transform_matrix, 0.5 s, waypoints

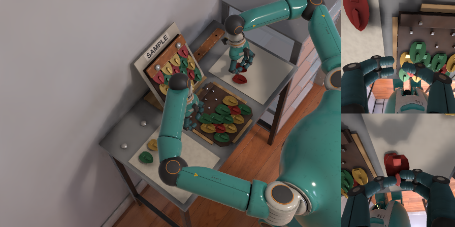R 460 -236 70, -22 5 -97, -20 -98 -1, 5, tips 0 -11 128, 12 11 130, -12 11 130. L 500 55 69, -23 2 -97, -12 -99 1, 14, tips 0 16 129, 12 -15 130, -12 -15 130. Base. Camera 72 649 1546, 32 -35 -88, -84 -54 -9
right matrix: 0.954 -0.200 -0.224 0.460 -0.193 -0.980 0.053 -0.236 -0.230 -0.008 -0.973 0.070; gripper: 0.005; thumb: 0.000 -0.011 0.128; index: 0.012 0.011 0.130; middle: -0.012 0.011 0.130
left matrix: 0.966 -0.121 -0.228 0.500 -0.121 -0.993 0.016 0.055 -0.228 0.012 -0.974 0.069; gripper: 0.014; thumb: 0.000 0.016 0.129; index: 0.012 -0.015 0.130; middle: -0.012 -0.015 0.130
base: 0.000 0.000 0.000

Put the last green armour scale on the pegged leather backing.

right matrix: 0.963 -0.136 -0.231 0.467 -0.130 -0.991 0.042 -0.081 -0.235 -0.010 -0.972 0.070; gripper: 0.000; thumb: 0.000 0.000 0.120; index: 0.012 0.001 0.124; middle: -0.012 0.001 0.125
left matrix: 0.965 -0.121 -0.234 0.570 -0.120 -0.993 0.020 0.210 -0.234 0.008 -0.972 0.061; index: 0.012 -0.015 0.131
